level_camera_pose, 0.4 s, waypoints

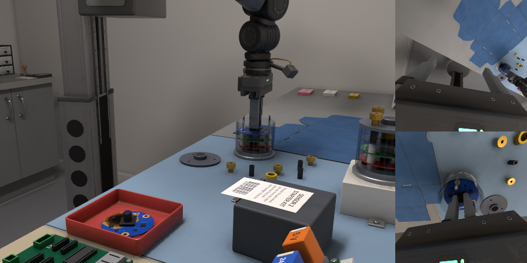R 145 227 934, 0 100 0, -43 0 -90, 13. L 355 -118 1329, 0 100 0, -18 0 -98, 110. Base. Camera 1130, 0 26 97, 100 -1 0
R536557483500600500457500410013 L589470582500600500482500402110 B500500500

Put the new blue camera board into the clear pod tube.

R536557483499600500457500410028
